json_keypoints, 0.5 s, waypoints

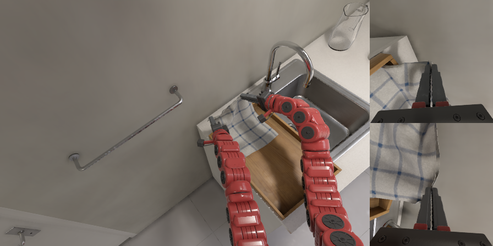R 782 -435 1081, 88 19 -44, 42 11 90, 2. L 799 -265 1048, 82 -30 -48, 46 -14 87, 3. Camera 339 -16 1924, 51 -14 -85, -56 -81 -20
{"right": {"points": [676.8, -456.9, 1132.9, 777.7, -435.8, 1070.6, 787.1, -433.3, 1090.6]}, "left": {"points": [700.0, -229.8, 1106.0, 804.1, -266.8, 1057.8, 793.6, -263.7, 1038.1]}}

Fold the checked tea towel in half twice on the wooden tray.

{"right": {"points": [698.6, -451.7, 1138.1, 802.8, -434.6, 1080.1, 810.7, -432.8, 1098.4]}, "left": {"points": [698.7, -228.3, 1103.9, 803.6, -265.6, 1058.0, 794.8, -262.9, 1040.1]}}
